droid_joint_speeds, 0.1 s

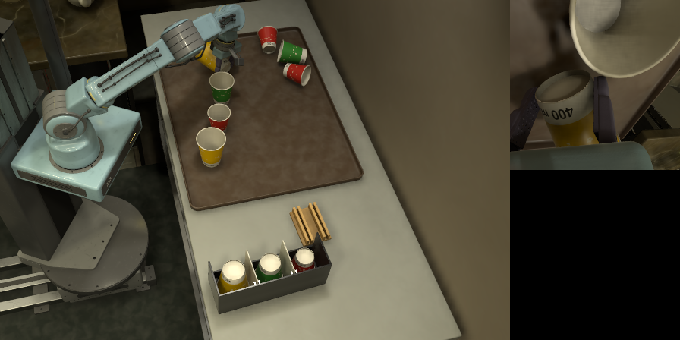R joints -30 57 47 84 -66 89 -96, 375 443 910, -10 -25 -96, -41 -87 27, 58. Torso joints 525. Base. Camera 831 -904 2335, -12 56 -82, 96 29 5

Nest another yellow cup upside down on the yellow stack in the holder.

[0.05, -0.43, 0.01, -0.10, -0.14, 0.72, -0.38, 0.19, -0.006, 0.000, 0.000, 0.00]
